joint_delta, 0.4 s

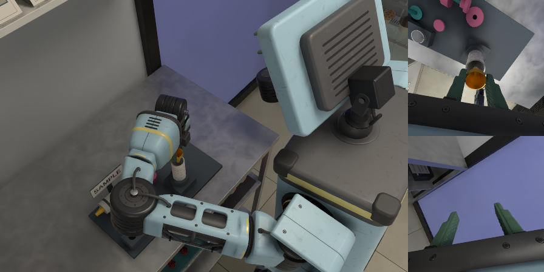R joints 73 -5 93 98 0 -106 -172, 503 -511 176, 89 23 -38, 43 -18 89, 66. L joints 107 30 -101 102 -83 81 -99, 430 112 208, 0 -1 -100, 17 -99 1, 34. Torso joints 519. Base. Camera -29 592 1182, 35 -48 -80, -81 -58 -1

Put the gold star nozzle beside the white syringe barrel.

L469499484500468475505512 B500500500
